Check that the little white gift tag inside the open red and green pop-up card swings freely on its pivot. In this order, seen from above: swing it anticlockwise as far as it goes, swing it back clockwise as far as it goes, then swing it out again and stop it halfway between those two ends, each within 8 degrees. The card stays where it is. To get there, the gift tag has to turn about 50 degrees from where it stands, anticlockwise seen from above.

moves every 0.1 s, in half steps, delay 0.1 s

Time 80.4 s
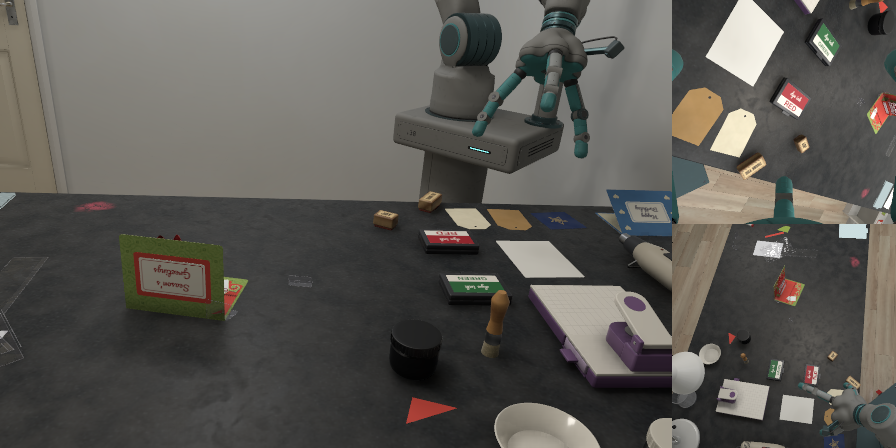C525 R591558484477581446408463485184t500394679i591553679m409553679e574453613

hold
Rt500509504i496498502m504498502
Rt500545512i479490509m520488509
Rt500584508i454478512m544474512
Rt500610486i441471509m556467509
Rt500593470i449474502m549471502
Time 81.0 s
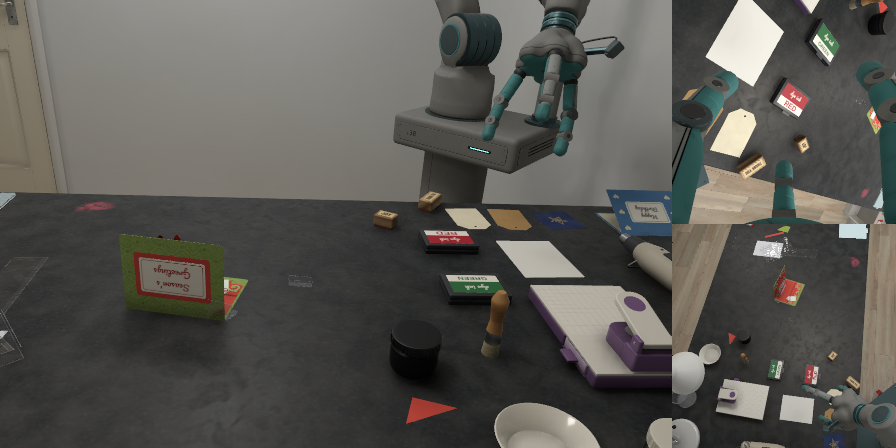C525 R591558484477581446408463485105t500459691i562539690m437536690e574453613

Rt500552475
Ri490495499m508495499
Rt500505496i498499499m502499499
Rt500493505i496496490m506497490
Rt500486509i495493469m507496468
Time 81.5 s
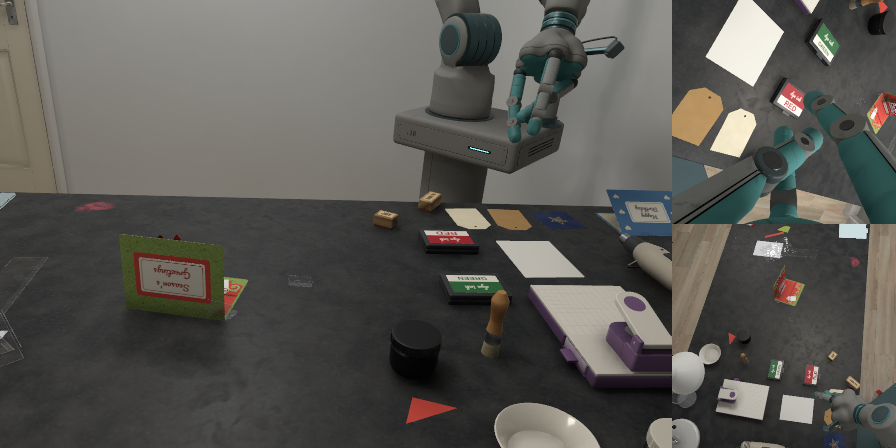C525 R591558484477581446408463485040t500531663i523519690m474514689e574453613

Rt500470517i503496449m502499450
Rt500481510i509501456m494504458
Rt500488506i507504473m493506474
Rt500495501i504503494m495504494
Rt500495501i502502497m497502496
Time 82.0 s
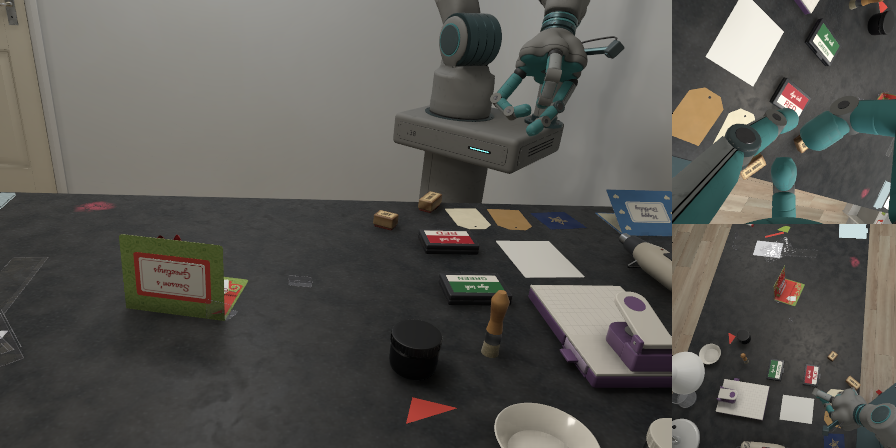C525 R591558484477581446408463485019t500505678i523513634m477513635e574453613

Ri501501498
R484500494498508494500
R455502485495518486500
R427502476494528477500
R408502470492538471500
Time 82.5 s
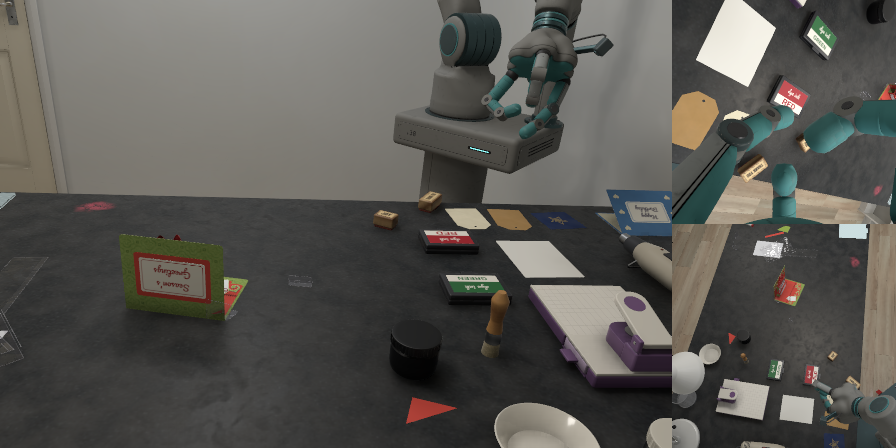C525 R584559481478582447405470494018t500500679i525515632m475514632e575453613

R397504465489544471500
R391508464489544471500
R391506464488542469500
R393506463487542470500
R393508463488542472500
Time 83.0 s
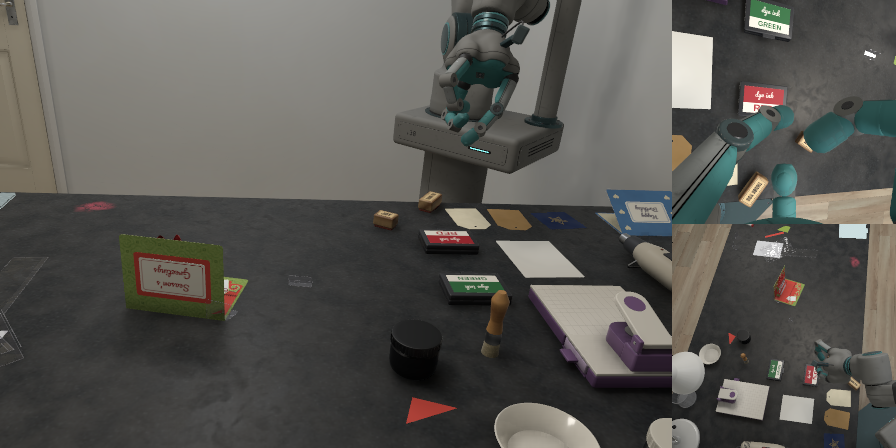C525 R556560472482583447406501533019t500500679i525515632m475514632e583451604

R393510463489540474500
R392510461488538472500
R392514461488538472500
R392516461489538474500
R395518462490536472500
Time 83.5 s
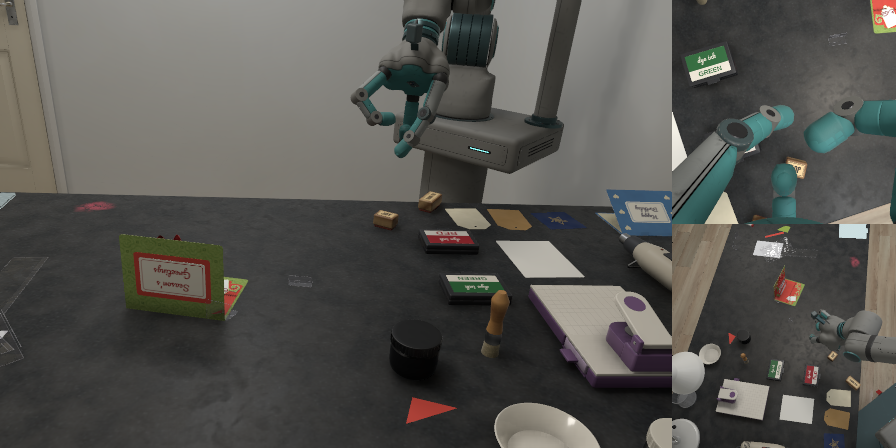C525 R527564461485582444428530563019t500500679i525515632m475514632e580450584

R396520460489534474500
R396522460489534474500
R398526459489534474500
R400528458489532474500
R404532457490530472500
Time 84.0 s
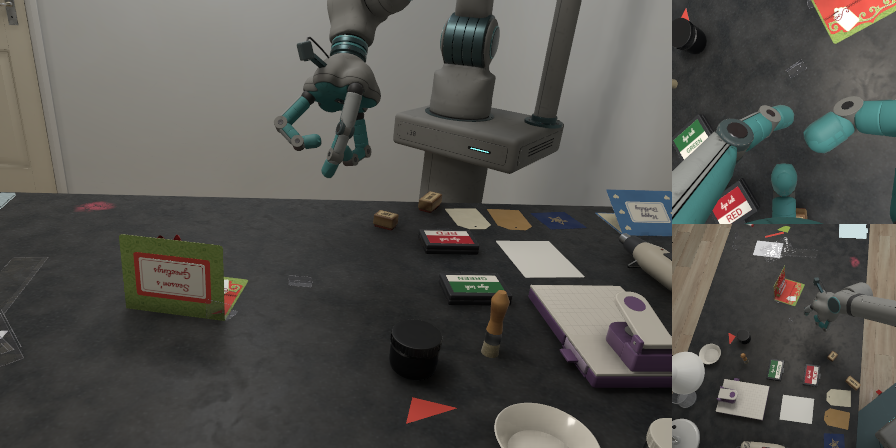C525 R499570449488580441462551577019t500500679i525515632m475514632e566457563

R406536456490530472500
R409544454490530475500
R412552454490530475500
R426556457491526477500
R440556459493522480500
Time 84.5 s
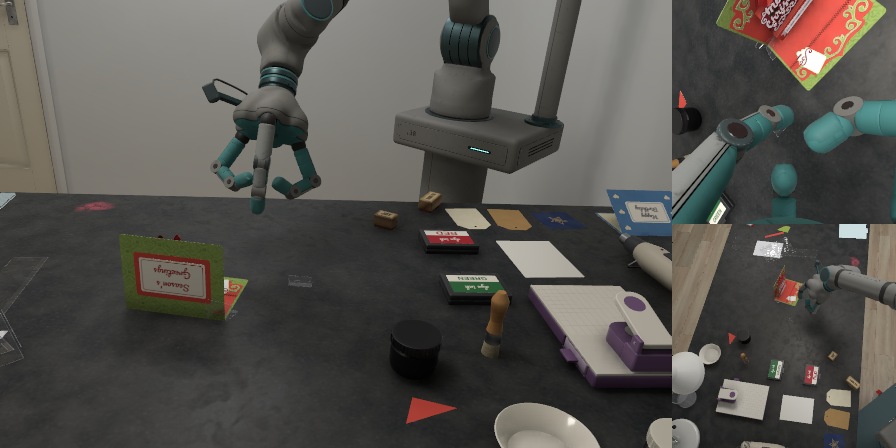C525 R474582437492578438500563578019t500500679i525515632m475514632e547473547

R457548467494518485500
R474538477496514491500
R488522486497508495500
R497508492
hold
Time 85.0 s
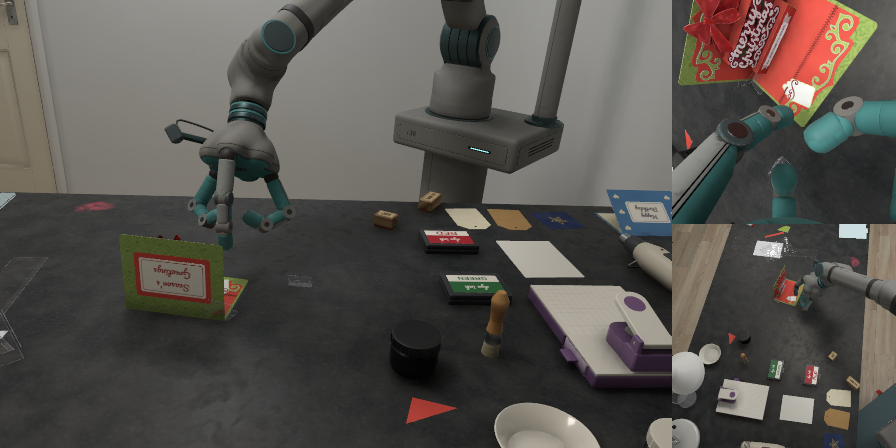C525 R465592430493576436516564575019t500500679i525515632m475514632e538486539

hold
R500502500
R498512497
R494526492
R493538490
R496544491
